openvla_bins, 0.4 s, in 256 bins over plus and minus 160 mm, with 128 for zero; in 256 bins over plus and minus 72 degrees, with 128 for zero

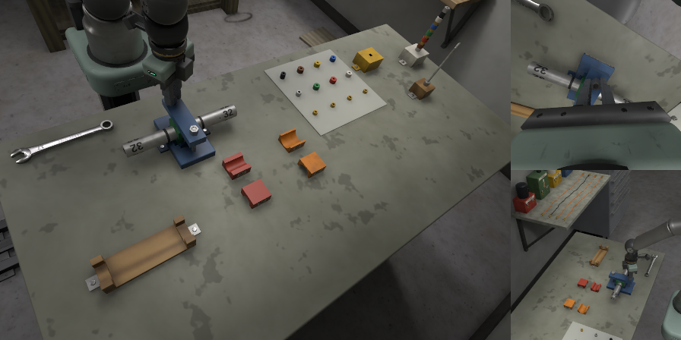R -186 -166 703, -16 53 83, 43 -72 54, 17. Camera 631, 17 -53 -83

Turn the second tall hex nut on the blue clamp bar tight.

128 128 128 131 120 115 73
